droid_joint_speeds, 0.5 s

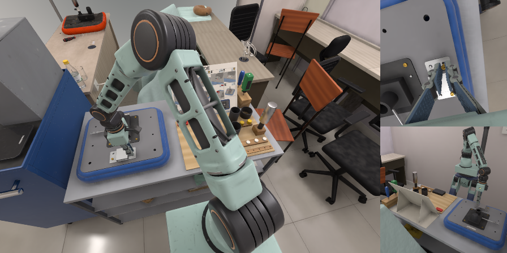R joints -16 47 29 101 -34 41 -27, 427 306 113, 0 -1 -100, -100 -1 0, 9. Torso joints 393. Base. Camera -6 117 773, 61 -14 -78, -23 -97 0

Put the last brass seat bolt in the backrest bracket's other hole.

[-0.04, 0.07, -0.04, -0.03, -0.03, -0.03, 0.03, 1.00, 0.000, 0.000, 0.000, 0.000]
